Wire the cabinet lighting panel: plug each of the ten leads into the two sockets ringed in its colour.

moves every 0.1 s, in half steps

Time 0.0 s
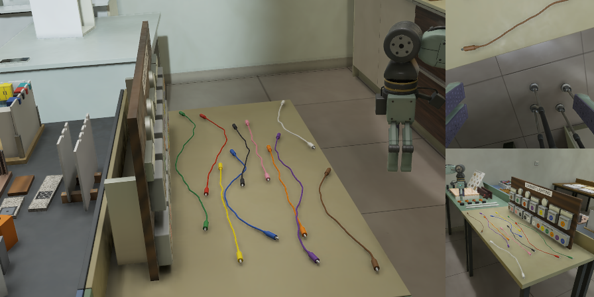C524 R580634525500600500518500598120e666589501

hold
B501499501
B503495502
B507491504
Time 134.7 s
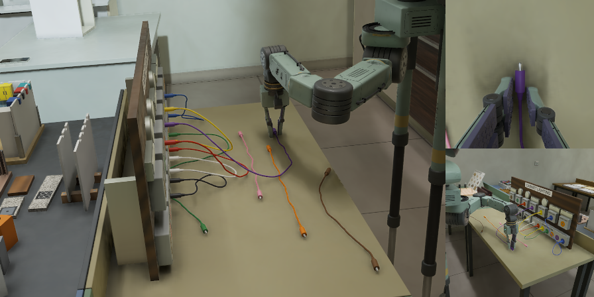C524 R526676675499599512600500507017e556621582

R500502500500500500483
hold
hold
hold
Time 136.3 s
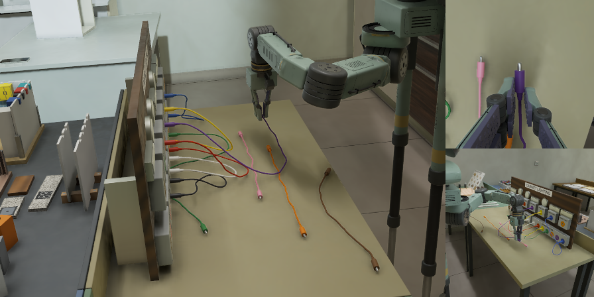C524 R514659676496599511594500533011e552612585

R420430512500438500500e470446535
R419434516500438500500e469442540
R421436522500438502500e468440548
R420438526500436502500e467444554
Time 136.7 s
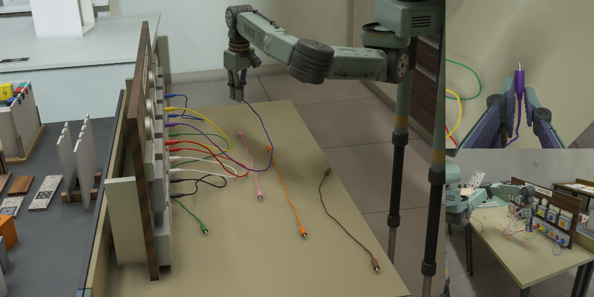C524 R497644680492599508568500573011e545599594

R422454529500440502500e465456556
R428476529500448502500e465468556
R436512528500452502500e468486548
R440542525500450502500e469502542
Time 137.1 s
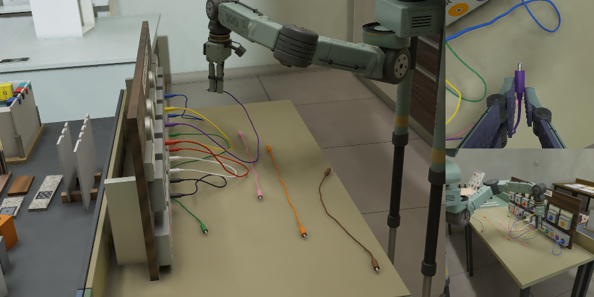C524 R481642686489599504534500594011e537592607

R439568517500444500500e469516536
R440580511500442500500
R435580504500452502500
R430570499500464502500
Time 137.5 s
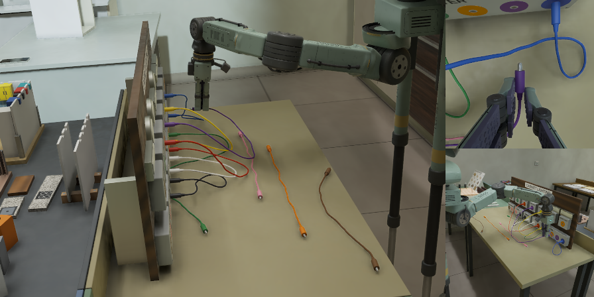C524 R467658688489599499495500600011e529597616

R432552496500480502500e476530531
R440534495e480520530
R454520494e485516522
R470514496e493512511
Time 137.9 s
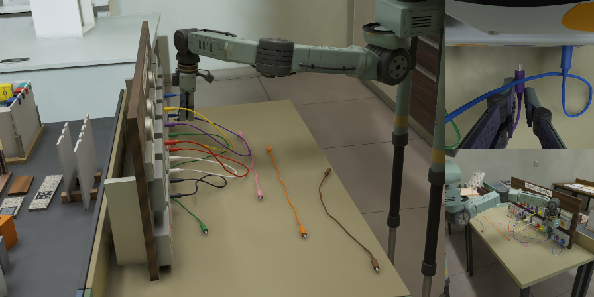C524 R455664687489599499489500599011e525602622

R486508498e498506504
hold
hold
hold
hold
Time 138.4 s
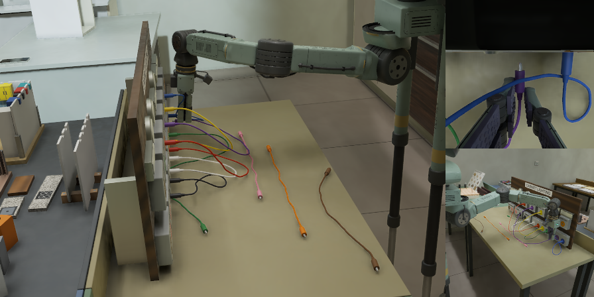C524 R454665687488599499490500599011e524603623

hold
R492500499
R486500498500500498500
R488502499
